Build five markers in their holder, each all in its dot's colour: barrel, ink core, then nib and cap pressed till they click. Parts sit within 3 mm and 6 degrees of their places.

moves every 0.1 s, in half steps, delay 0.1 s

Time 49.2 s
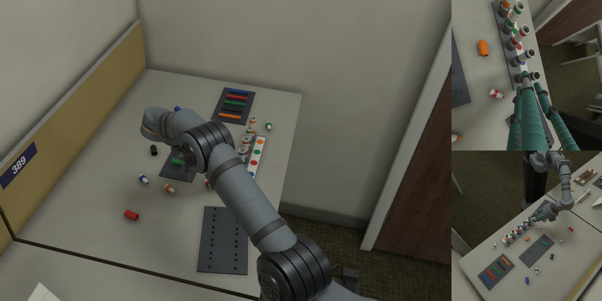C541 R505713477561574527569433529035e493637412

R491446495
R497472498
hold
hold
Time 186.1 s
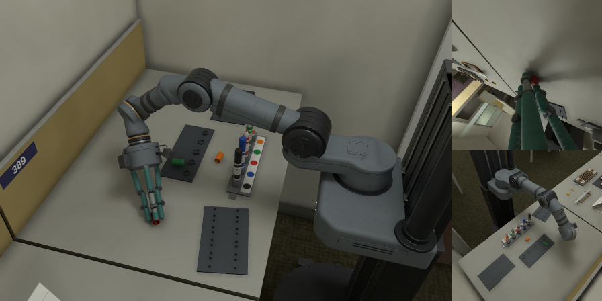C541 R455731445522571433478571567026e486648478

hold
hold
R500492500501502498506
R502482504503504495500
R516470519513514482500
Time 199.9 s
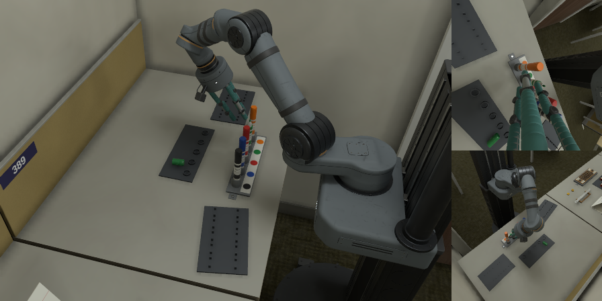C541 R514704528545589501589455511035e517612489

R452524467489508557500
R452526467492506556500
R452524467495506551500
R452524464497508547500
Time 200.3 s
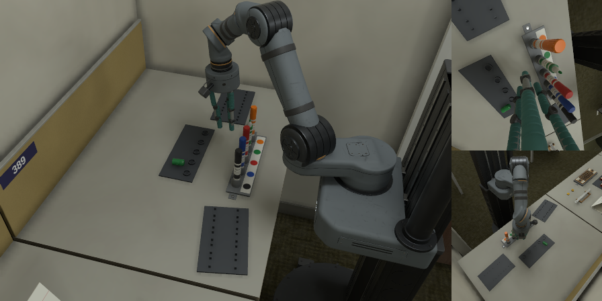C541 R504710522506600493600495508033e527606485

R455522463501508545500
R456520464504508540500
R456518464505510534500
R456518464504510528500
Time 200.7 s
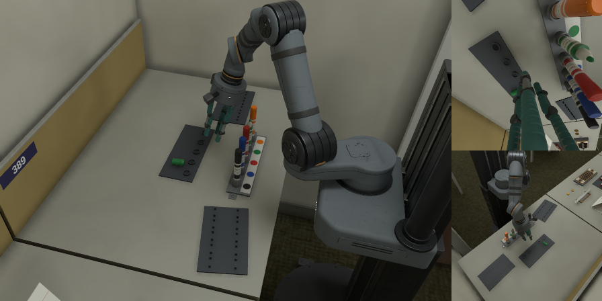C541 R494714515473596495596527502033e533603480

R456516464503510525500
R455512466503510525500
R453510465505512526500
R452510467504512528500
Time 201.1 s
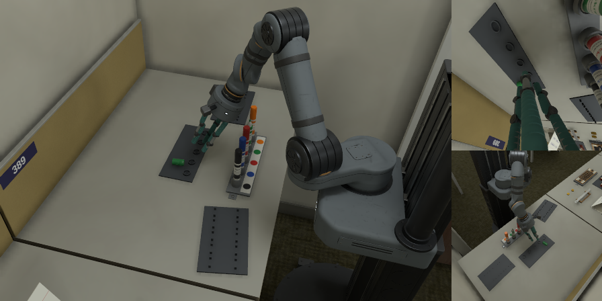C541 R485717508455589501589545497033e535605474

R455512470501512529500
R462512477502510527500
R472510488502508520500
R484506495502506513500
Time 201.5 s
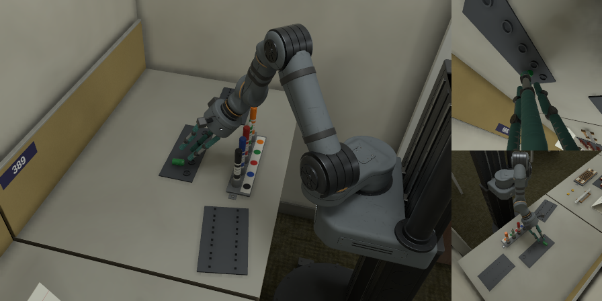C541 R476720501439579507578561491033e537613468

R493504500
hold
hold
R498500499
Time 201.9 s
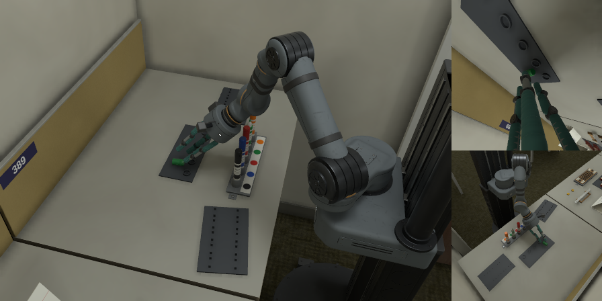C541 R474721501435575509575566489033e537616467

hold
hold
R498500499
R497500498
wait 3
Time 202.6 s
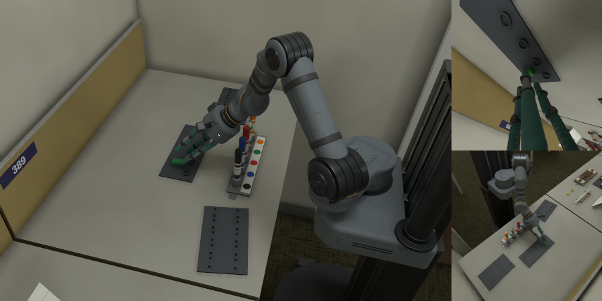C541 R474721500435575509575566489033e537616466

R491514504
R481526505
R474534505
R472532504
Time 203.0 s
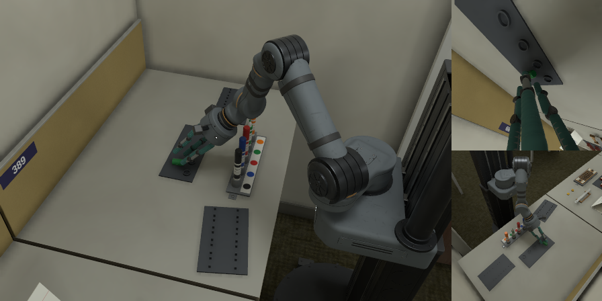C541 R471725501435575509575566489033e535618468

R479524504
R487514502500500500489
R495506501
hold
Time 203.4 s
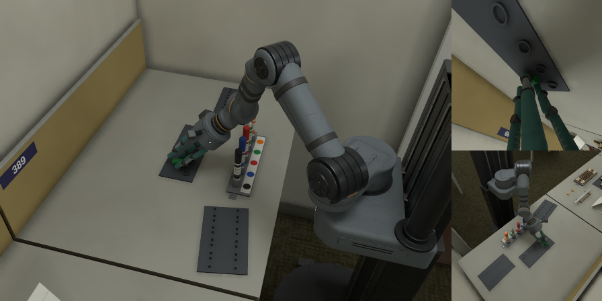C541 R467730502435575509575566490031e531623470

hold
hold
hold
R500498500
R500490500500500500506
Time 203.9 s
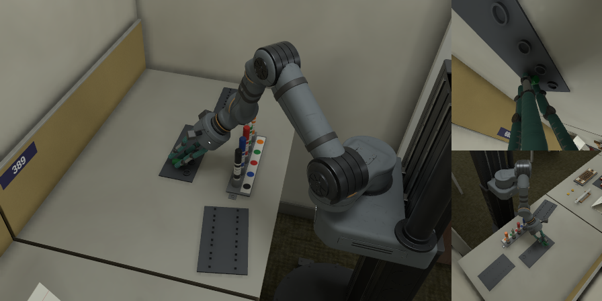C541 R467730502435575509575566489026e531624470

R504482500498498499500
R516474505494492494500
R529468510488488488500
R542468516485486482500
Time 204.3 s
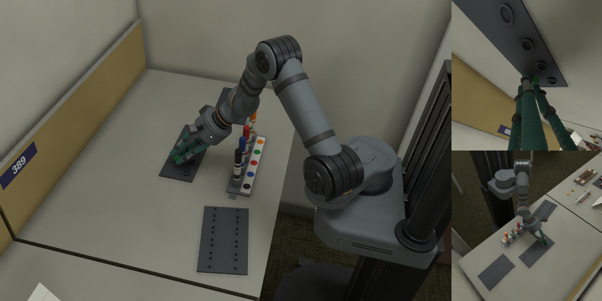C541 R469725502437577505577563490026e532620470

R551468519486486480500
R555466521486486477500
R555468521486486477500
R555470524486488473500
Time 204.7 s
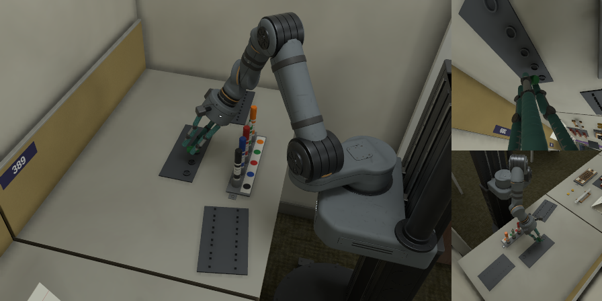C541 R479718506449586492586550493026e533610478

R555468524486490468500
R557466525488492462500
R556466527488492458500
R556468527491496450500
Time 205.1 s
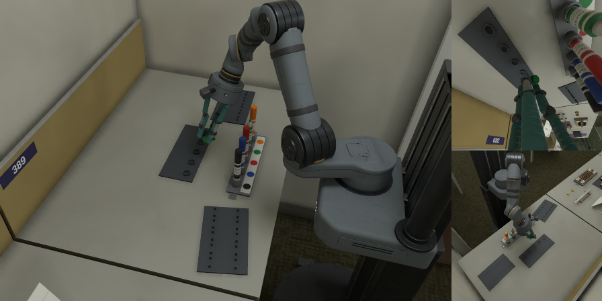C541 R491711511471594480596528495026e533604484

R557468525494500445500
R555466524498502441500
R554468523501504440500
R552470522504506439500
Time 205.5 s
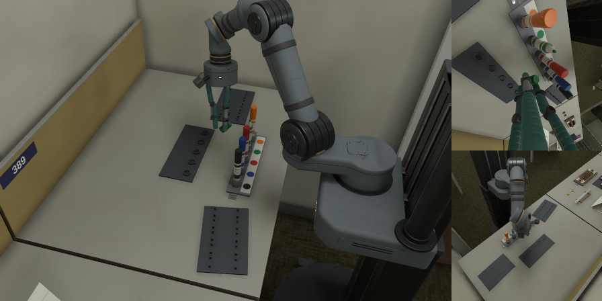C541 R502704516509597476599489495026e527606490

R553472520507506439500
R551474517508506437500
R548478513509506438500
R543486510509506442500
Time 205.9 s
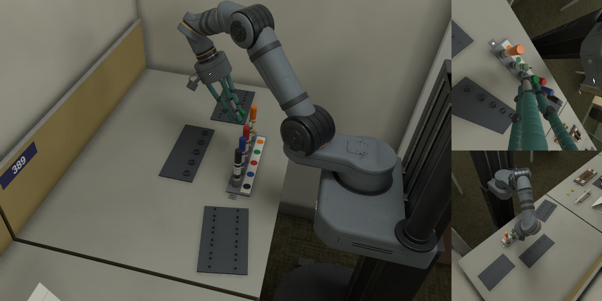C541 R513698520549585479585448489026e517613495

R536492506509504447500
R521498503506502464500
R509504501503500483500
R503504499501500494500
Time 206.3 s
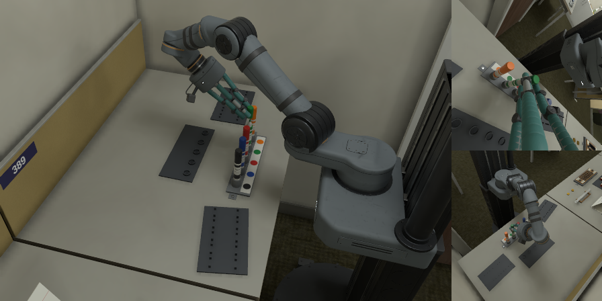C541 R519697521572566481564425484026e508624500

R501502498
hold
hold
hold
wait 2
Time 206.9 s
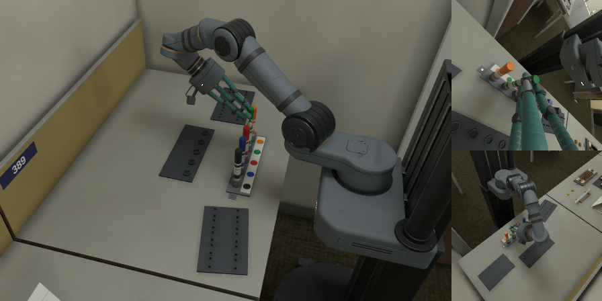C541 R520697521573565481563424484026e507625500

R502500501
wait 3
R498504499499500502490
R498510499
R500522500
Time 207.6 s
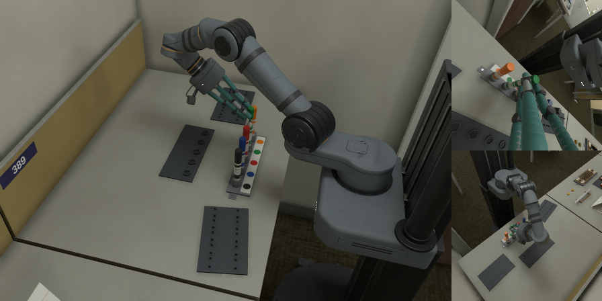C541 R520697521573566481564425484026e507625500

R500530500
R500530500
R500526500
R500522500
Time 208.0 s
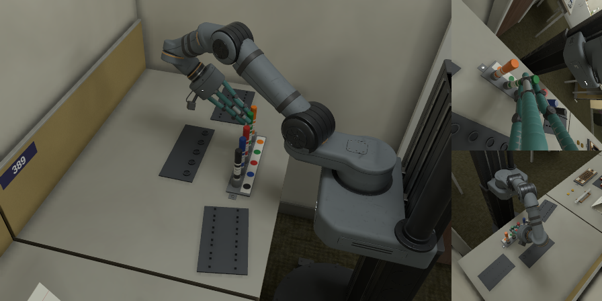C541 R520703521573565481564424484025e506628501

R499518502
R499514502
R499520502
hold
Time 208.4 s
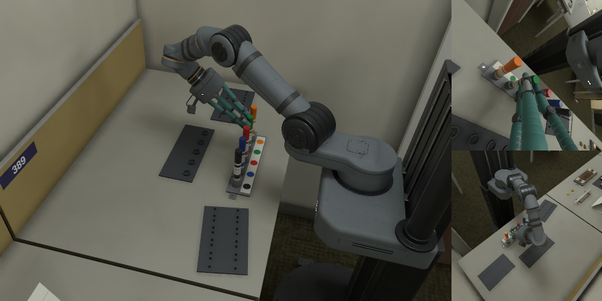C541 R520706520574565481563424484025e505630502

hold
hold
hold
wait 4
R499506502500500504507
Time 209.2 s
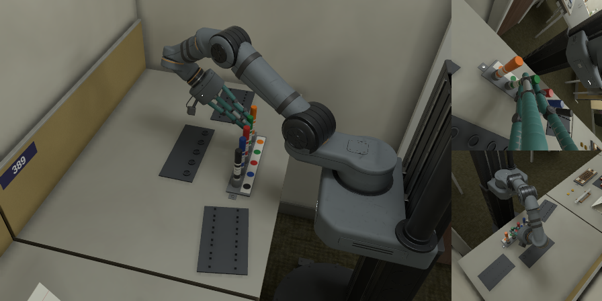C541 R520706520574565481562424484025e505631502

R500502500500500504511
R500500500
hold
hold
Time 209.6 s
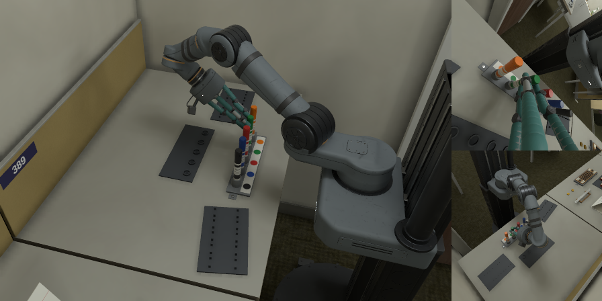C541 R520706520573565481563424484027e505630501

hold
hold
R497498501
R486488503
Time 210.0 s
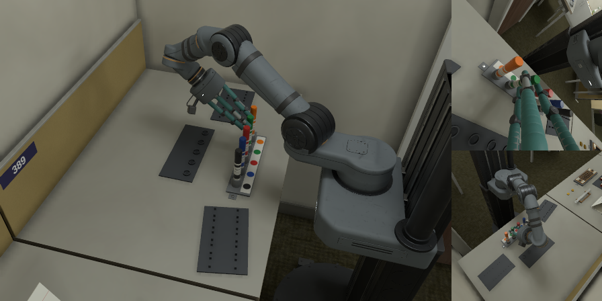C541 R520706520573566481564425484036e506629501

R473474507501500503534
R464442509503500514500
R461412511507500527500
R462390509509502536500
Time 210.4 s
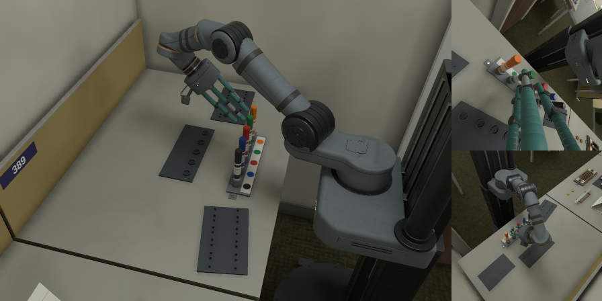C541 R514697522568571482569430483047e506627501

R463390508509502538500
R470414507507500530500
R482446503503500518500
R492476502500500507500
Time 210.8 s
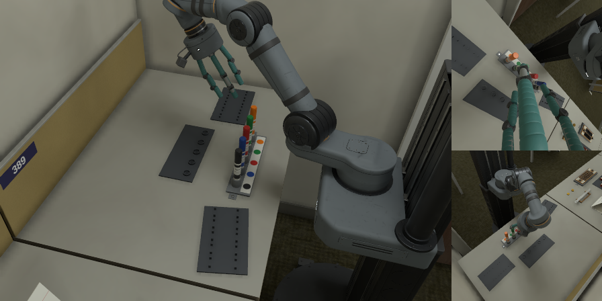C541 R507676524548587488584450478070e516612496

hold
R500500500
hold
hold
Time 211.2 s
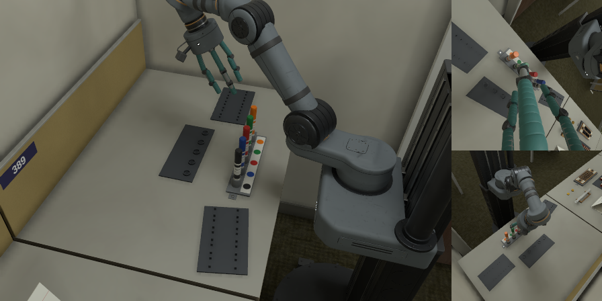C541 R506674524547588487585452478070e517610496

hold
hold
hold
hold
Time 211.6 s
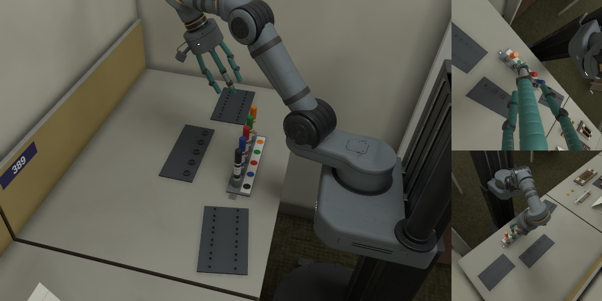C541 R506674524547587487585451478070e517611496

hold
hold
hold
hold
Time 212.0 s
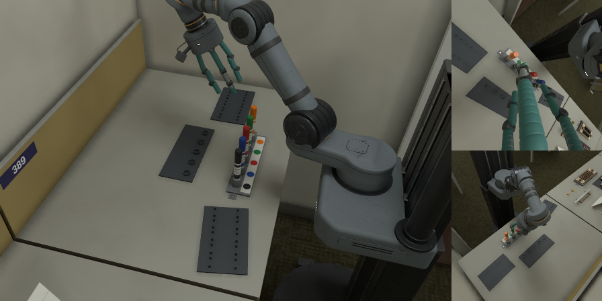C541 R506674524547587487585451478070e517611496

done
